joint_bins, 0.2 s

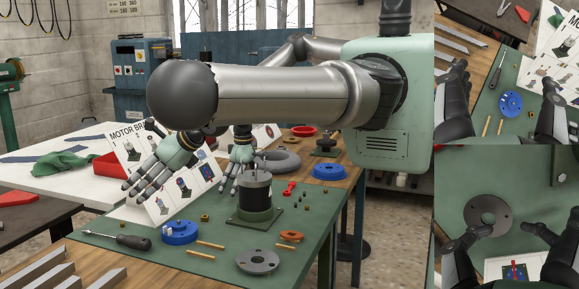R joints 101 30 -118 106 -66 3 83, 496 -152 29, 0 0 -100, 15 99 0, 44, tips 0 -31 129, 23 103 129, 0 30 131, -23 102 129. L joints 106 63 -105 138 -70 -46 -91, 554 265 207, 78 4 -62, 23 -94 23, 126, tips 0 76 145, 23 -74 147, 0 -74 147, -23 -74 147. Torso joints 716. Base. Camera -50 987 543, 47 -84 -28, -88 -48 -5

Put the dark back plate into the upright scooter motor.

123 127 126 124 131 124 125 88 128 128 128 128 128 128 128 128 128 128 128 128 128 128 128 128 128 128 128 255 128 128 128 128 128 128 128 128 128 128 128 128 128 128 128 128
